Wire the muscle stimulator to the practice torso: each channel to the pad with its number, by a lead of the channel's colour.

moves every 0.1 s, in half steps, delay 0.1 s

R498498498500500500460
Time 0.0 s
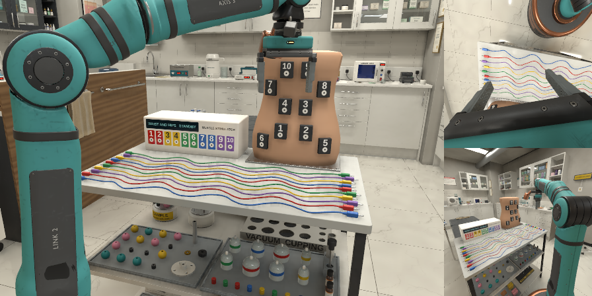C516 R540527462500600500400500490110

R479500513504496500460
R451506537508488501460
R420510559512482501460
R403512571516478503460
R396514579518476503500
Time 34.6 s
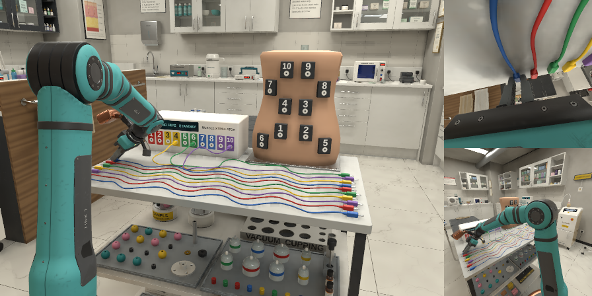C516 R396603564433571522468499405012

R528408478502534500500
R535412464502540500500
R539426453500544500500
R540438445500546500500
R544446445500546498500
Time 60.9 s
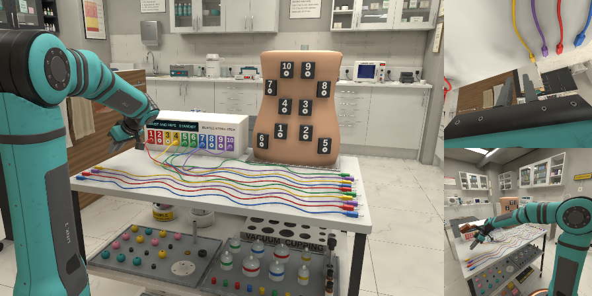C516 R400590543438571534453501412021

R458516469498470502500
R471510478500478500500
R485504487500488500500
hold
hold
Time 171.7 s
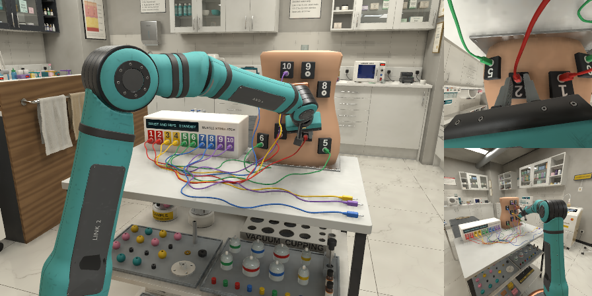C516 R576575542529562573404517523024

R489482479
R483466459
R479450430502508500497
R482450415502516500500
R494468417502528502500
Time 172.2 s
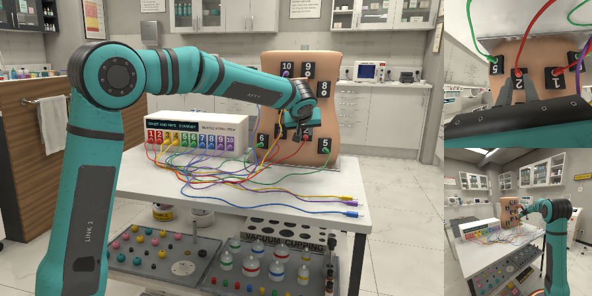C516 R573569533531561573405517526021

R507494434500538504500
R518512447500544504500
R520516449500546504500
R520516447502546504500
R518516447502546502500
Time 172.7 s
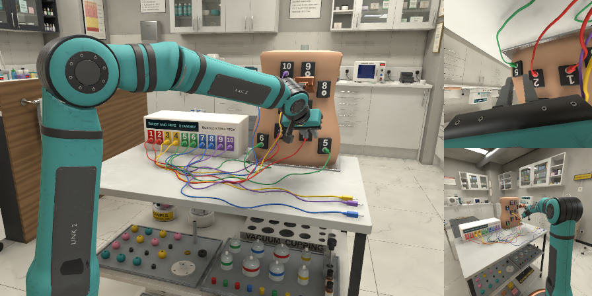C516 R576569519550562561417513554021

R518518447502546502500
R518520447504546502500
R518520445504546502500
R518522445504546502500
R518522445504546502500
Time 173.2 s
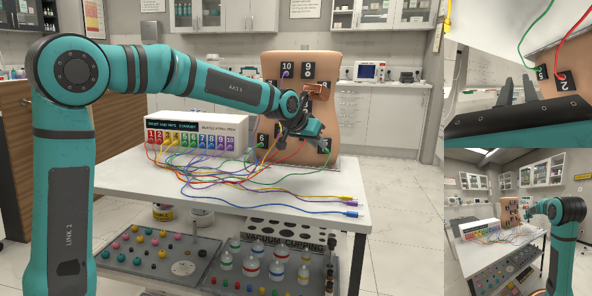C516 R580574507567562542441509580021

R516524445504546502500
R516526445504548502500
R514526445502548502500
R514528445502546500500
R514530445504546500500
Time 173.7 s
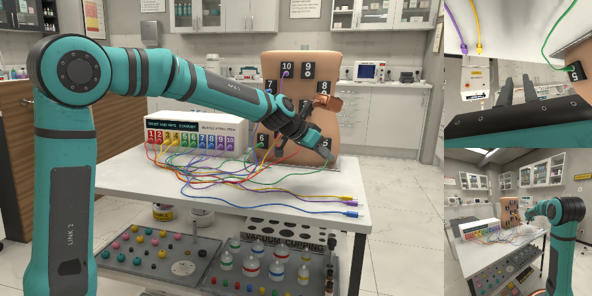C516 R584581494577563515477505597021

R514532443504546500500
R514532445504546500500
R512532445504546500500
R510530447504546500500
R507526452504540500500
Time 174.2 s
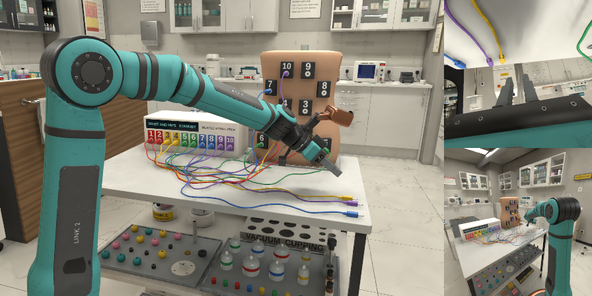C516 R587589481577563489513501599021

R507520462502532500500
R504512474500520500500
R501504484500512500500
hold
hold
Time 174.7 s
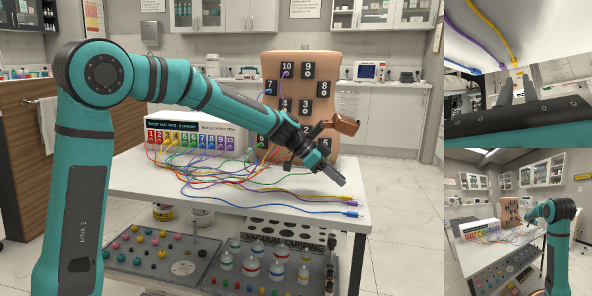C516 R589592476575563478529500596021

hold
R512526495500504500500
R523550490500508500500
R523560490
R511544493500504500500
R500522496
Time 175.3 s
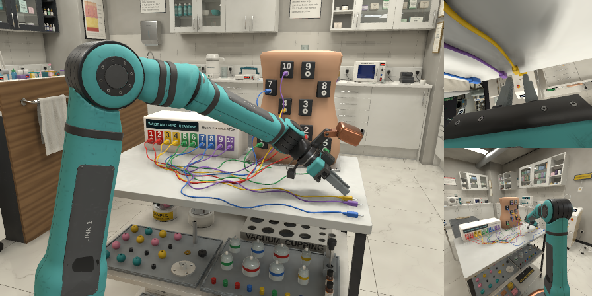C516 R592600475574563475532500595021

hold
hold
hold
R498498498500500500479
hold
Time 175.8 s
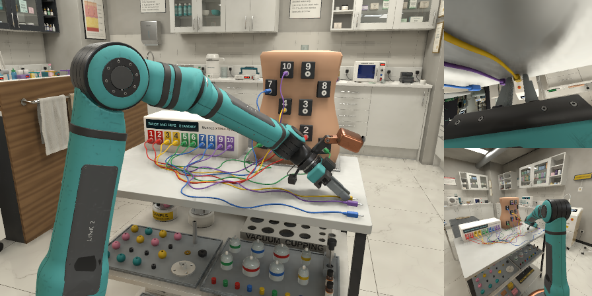C516 R592603475573563475532500595021

hold
hold
R496478502504494498500
R489444507508484499500
R485416517512472497500
R480412529516464497500
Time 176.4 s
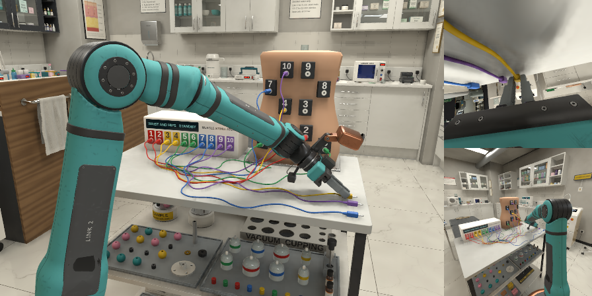C516 R591598476575563481527498596012

R481422541518458497500
R483436549520458497500
R482444553520458499500
R480448555520458501500
R480448553520458501500
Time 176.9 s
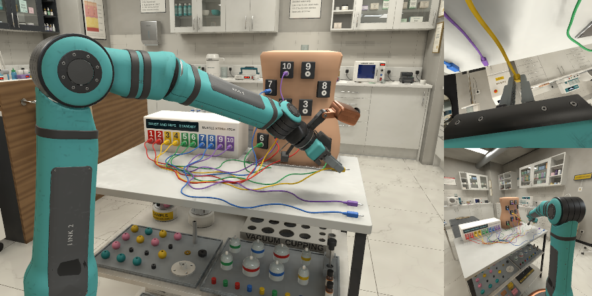C516 R588583485577563511499485599012

R483452549518460501500
R483456545518464503500
R483460543516466505500
R481460541516466505500
R479460543516464505500
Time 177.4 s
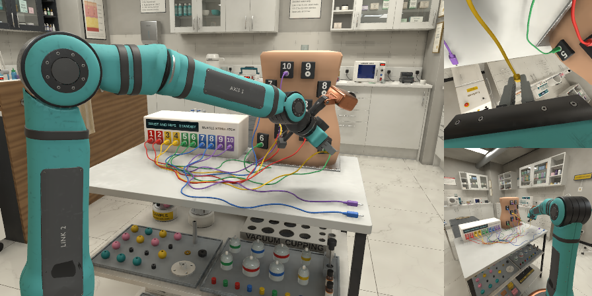C516 R584573496568561541470472591012

R477460545518460507500
R477460549517458509500
R477460549517456511500
R475464548517456511500
R473466546515456511500
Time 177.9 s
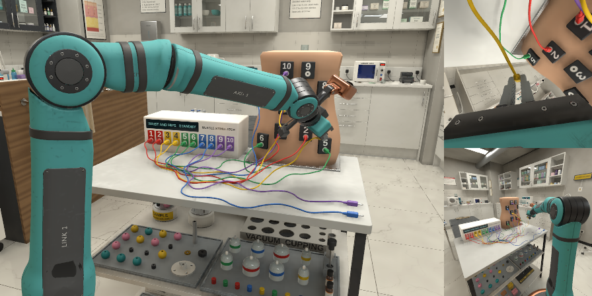C516 R579565507548558566447459574012

R473468542515458513500
R473468540513458515500
R473470540513458517500
R471472540511456517500
R471472538509456517500
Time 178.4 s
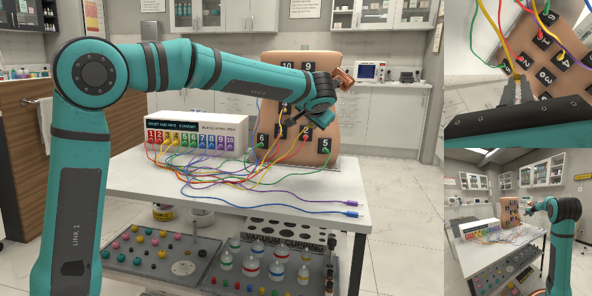C516 R574558517517553583431446549012

R473472538509456517500
R479476547507462517500
R490484561505468514500
R500494562503478510500
R503498548502488506500
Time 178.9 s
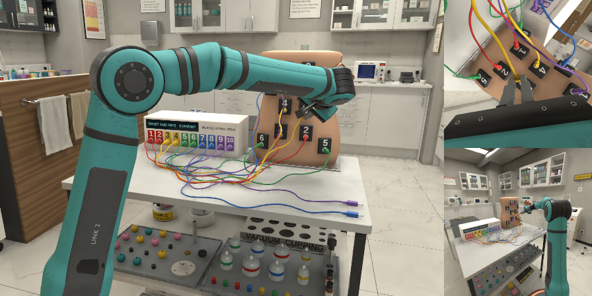C516 R569552528484548586427435523012

R502496524
R499494508
hold
hold
hold
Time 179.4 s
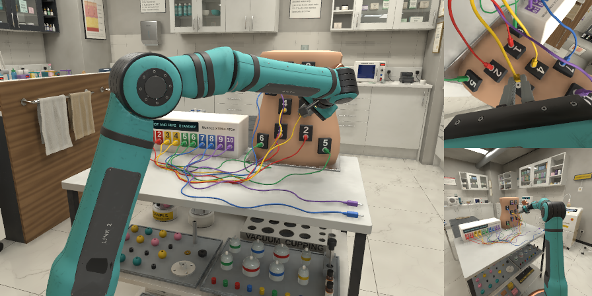C516 R570552535478547586428433518012

R500498498
R510498501
R520498505502500500500
R519498511
R511498517
R504496522
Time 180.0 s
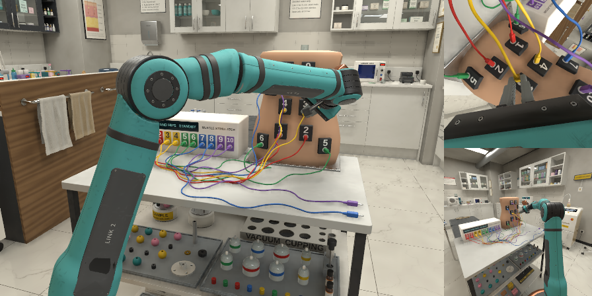C516 R573553537478546586428433518012

R504496524
R504496524
R505496520
R503496520
R504496524
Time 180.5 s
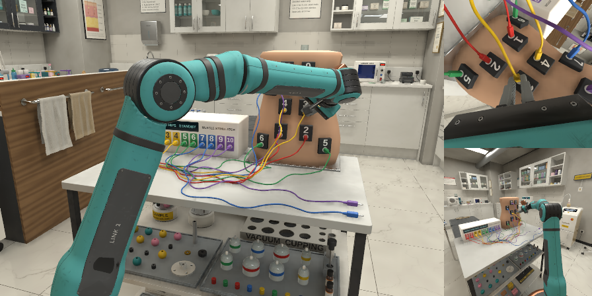C516 R575553542478546586428433518012

R504498526
R504498524
R504500522
hold
hold
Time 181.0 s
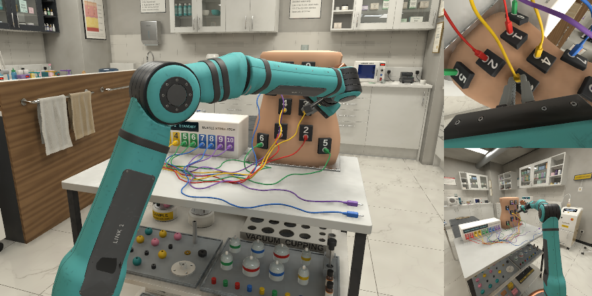C516 R575552545477547585428433518012

R500498506
R498498498
hold
R496498498502502498512
hold
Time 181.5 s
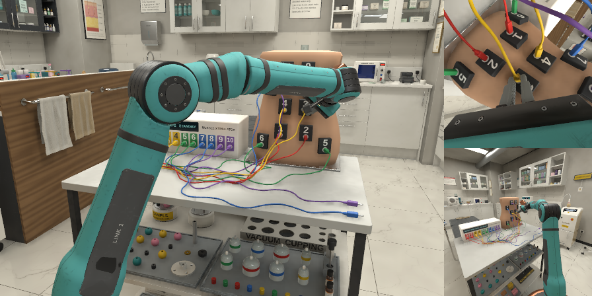C516 R575553545478547586428433518022

hold
R498496496
R501494492
R504486476
R509474453
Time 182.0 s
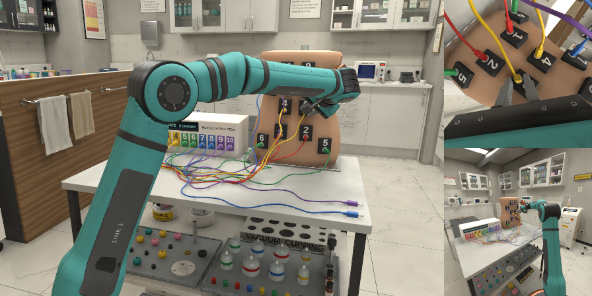C516 R575553545479546586428433518024

R517466421498506498497
R523468403496514494500
R520488409495526490500
R517512427493534485500
R514530441489540483500
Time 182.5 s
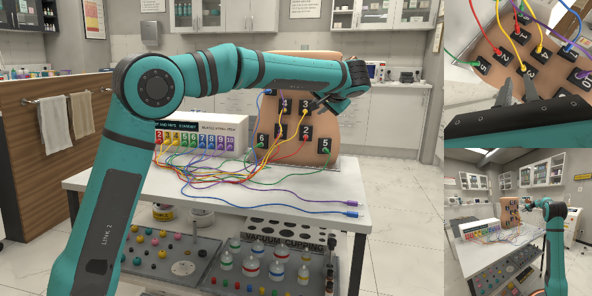C516 R580549526493549587428438529021

R514534445487542483500
R514534445487542483500
R514536445485542485500
R512536443485542485500
R510536443483542487500
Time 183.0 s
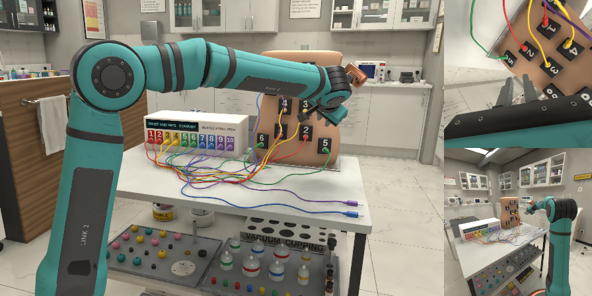C516 R583557515523556580434449555021

R510536441483542487500
R512540441481542489500
R512540441481542491500
R510540441480542493500
R508540438480542493500
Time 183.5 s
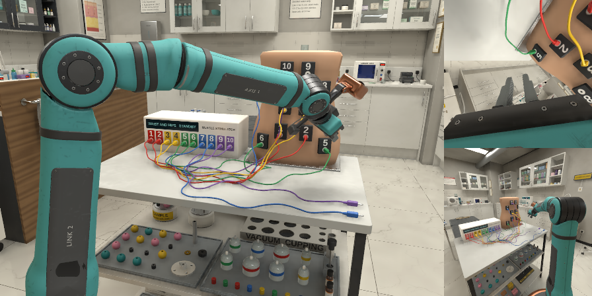C516 R586566501552562559453463580021

R508542438480542493500
R506544438480542495500
R506544438480542497500
R506546438480542499500
R506546436480544501500
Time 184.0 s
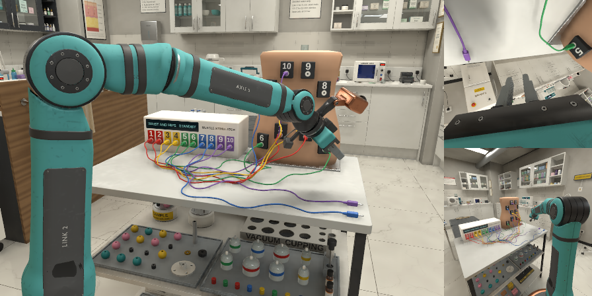C516 R588578486569567526484479596021

R504546438478544500500
R504544438478544500500
R502544440480542503500
R502542442482540505500
R499536450486534505500
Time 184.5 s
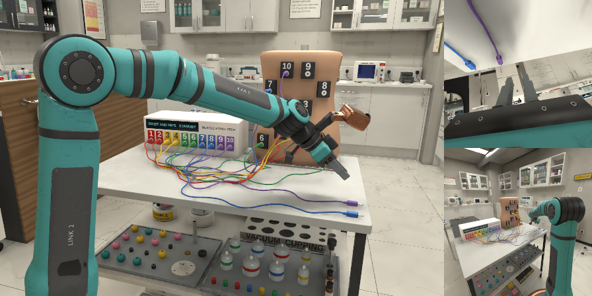C516 R589588474571570495514492599021

R499526462488526503500
R498514476492516501500
R499506488496508502500
R498502494498504502500
hold
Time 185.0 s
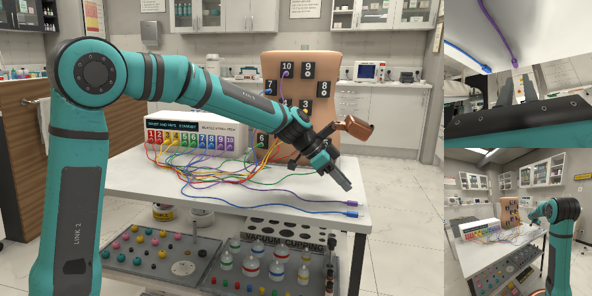C516 R589593467568571480529500596021

hold
hold
R513522493
R525548490500502498500
R525558490
R512544495
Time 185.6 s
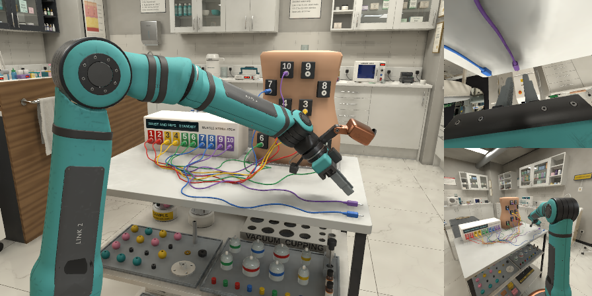C516 R591597466567571479530500595021

R500522496
hold
hold
hold
R500496498500500500479
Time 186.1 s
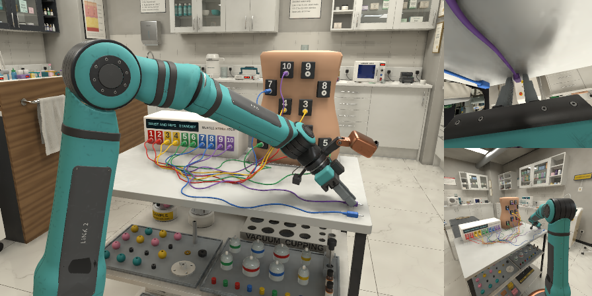C516 R593603466568570479530500595021

hold
hold
R498498498
R494478502500494500500
R487444507500482500500
R481408519500470500500
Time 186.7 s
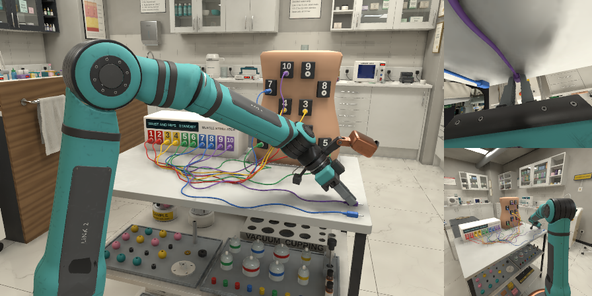C516 R593602466568570480528500596012

R478392533500462500500
R476392550502456500500
R478398561502454500500
R477402567502454500500
R477404569502454500500
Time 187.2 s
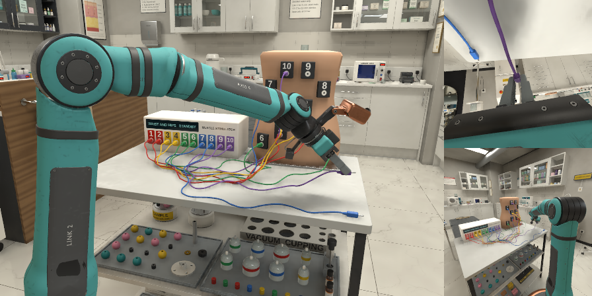C516 R588581475571571499500501600012

R475406568502454500500
R473408566502454500500
R473412566502454500500
R473414566502454500500
R474418564502454500500
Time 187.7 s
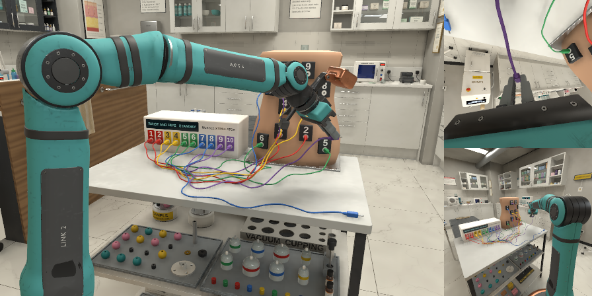C516 R583560490566571524465501594012

R474420564502454500500
R474424562502452500500
R474428562502452500500
R472432560502454500500
R472434558502454500500
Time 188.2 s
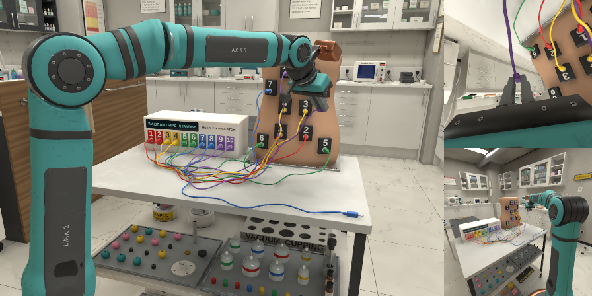C516 R578542505553571547433501575012

R472436556502454502500
R472438556500454502500
R474438558500454502500
R472438560502454500500
R479450565502460502500
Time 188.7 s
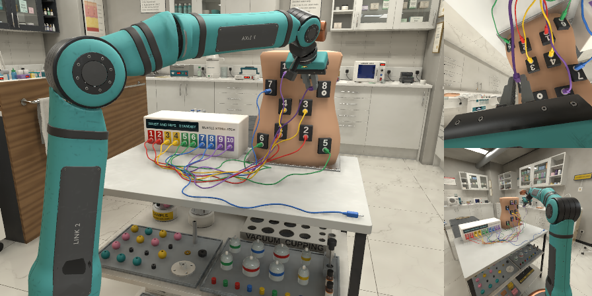C516 R571528519533571562411501546012

R491466572502468502500
R503482566500480502500
R507494549500488500500
R502496524
R497496508
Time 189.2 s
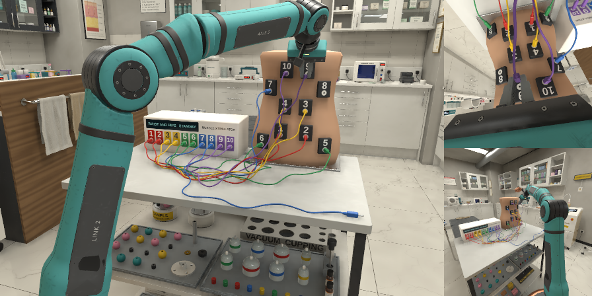C516 R570521534518571568403500525012

hold
hold
hold
hold
R508494501502500500500
R516490505
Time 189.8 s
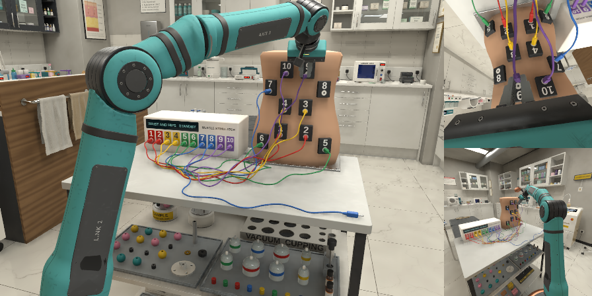C516 R570521535517571568403500524012

R517492511
R511494517
R504496522
R502496524
R504498522
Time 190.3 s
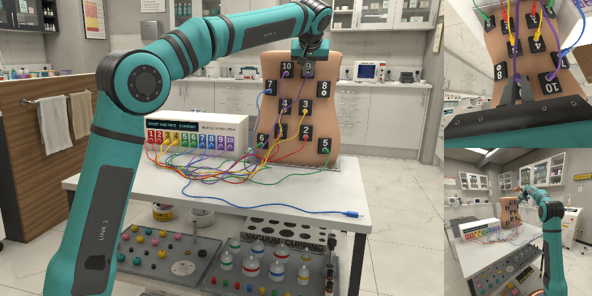C516 R573520539517570569403500524012

R505496520
R503494520
R502496522
R506498526
R504498524
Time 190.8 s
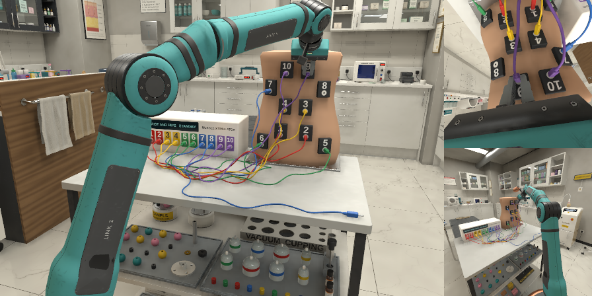C516 R575520544517571569403500524012

R505498520
R503498512504502498500
hold
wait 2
R502498504
R498498498
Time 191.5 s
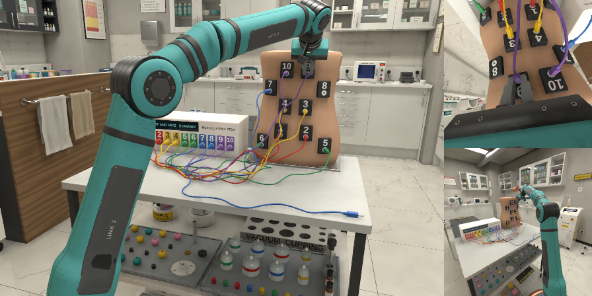C516 R575520546517571568403500524012

R498498496
R498498498502500498512
R498498498
hold
hold
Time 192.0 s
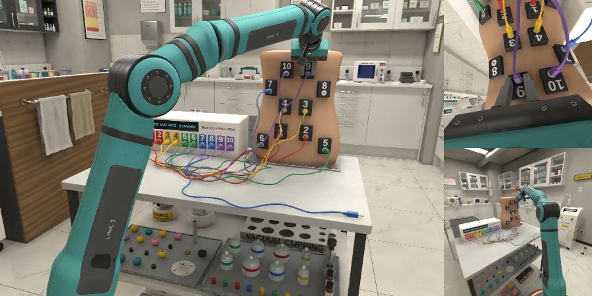C516 R575520546518570569403500524024

R497492492
R493478479
R489462459500502500500
R487452429502508500497
R488460409502516500500
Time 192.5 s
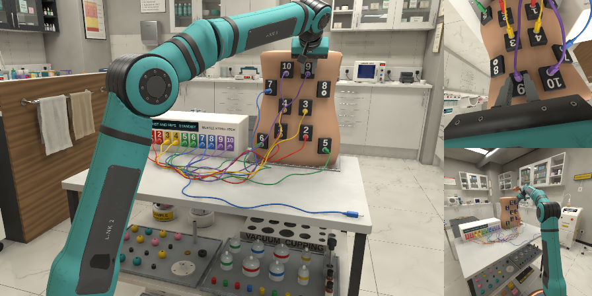C516 R574517543518570569403500525024

R495496403502528500500
R504536410500538498500
R510564418500544498500
R513572421502546498500
R514572419502546498500
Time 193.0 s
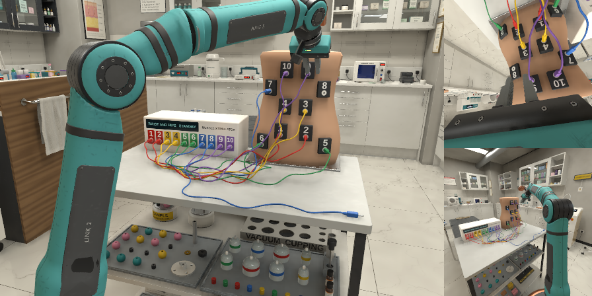C516 R574519523533569564411500546021

R512572419502546498500
R512572419500546498500
R510574418500546498500
R512576419500546498500
R510576416500548496500
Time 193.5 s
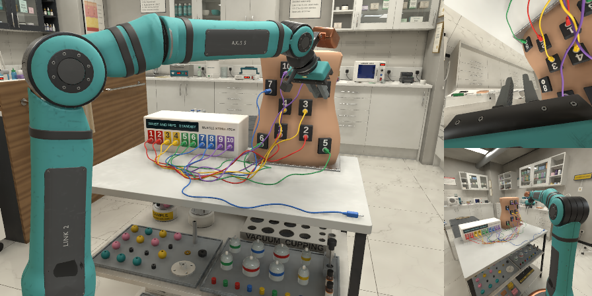C516 R577536505555567550433499574021

R510578416500548496500
R510578416498546496500
R510580416498546498500
R510582416500546498500
R508584416500548498500
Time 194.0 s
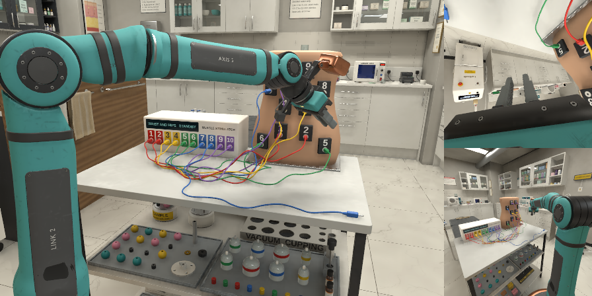C516 R580557484571566525468500595021

R508584416498548496500
R508584416498546496500
R506586414498546496500
R506586414498546498500
R506584416498546498500
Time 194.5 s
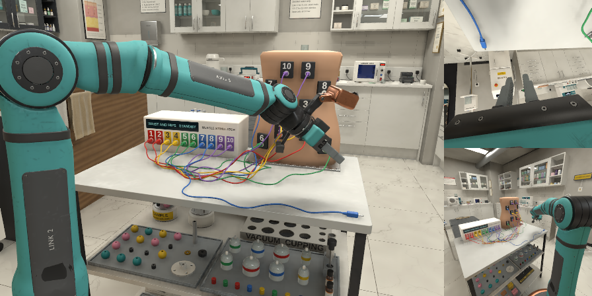C516 R582575467577564500500499600021

R505574426498542498500
R502562440498534498500
R501540458498524498500
R500524474498514500500
hold
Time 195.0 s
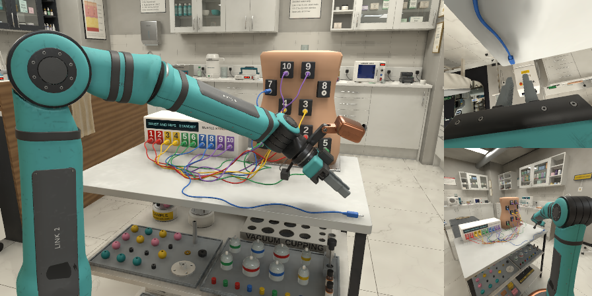C516 R583591452574563478529500596021

R498500494500502500500
R498498498
hold
hold
hold
